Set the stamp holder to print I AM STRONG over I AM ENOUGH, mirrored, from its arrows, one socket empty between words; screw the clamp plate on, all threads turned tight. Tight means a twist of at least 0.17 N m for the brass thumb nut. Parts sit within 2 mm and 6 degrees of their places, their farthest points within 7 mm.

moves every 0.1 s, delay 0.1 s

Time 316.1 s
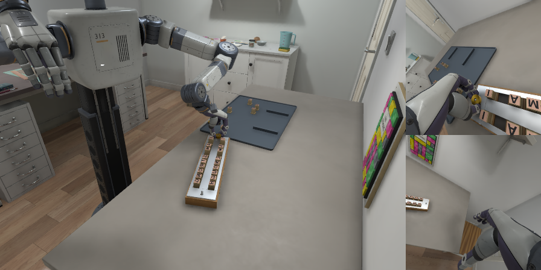C531 R423545378500600500573500431096t515488623i521606624m504606625r487607622l472604602e332536389 L517632476500600500416500446018t514469624i524436626m507437625r490460563l479460557e526567536

Lr500500497l500500498
hold
L500500500500501500500r500499497l500500498
L500500500500508500500
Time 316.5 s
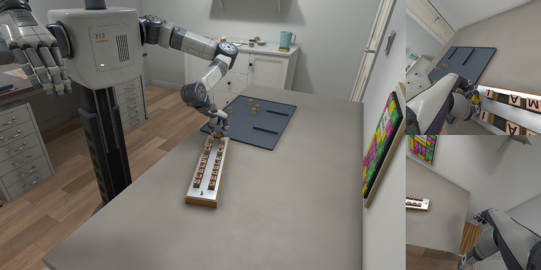C531 R423545378500600500573500431096t515488623i521606624m504606625r487607622l472604602e332536389 L517632476500600500415500447017t514469624i524436626m506437625r490459559l479460554e526567536

L500500500500516500500t504478492r500499498l500499498
L500499500500519500500
L500500500500520500500r500499498l500499498
L500500500500520500500
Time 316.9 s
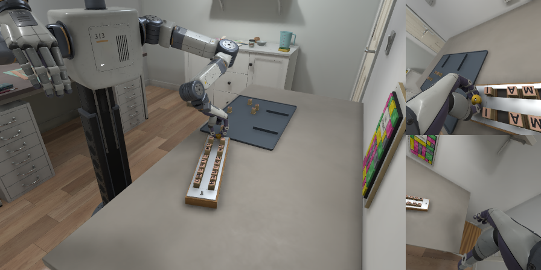C531 R423545378500600500573500431096t515488623i521606624m504606625r487607622l472604602e332536389 L517632476500600500405500470017t516469624i524436626m506438625r490458557l478459552e527565540

L500499499500520500500e504489513
L500500499500520500500
L500500499500520500500t501476491i497515495r499499500
L500500500500520500500t500475491i497516495
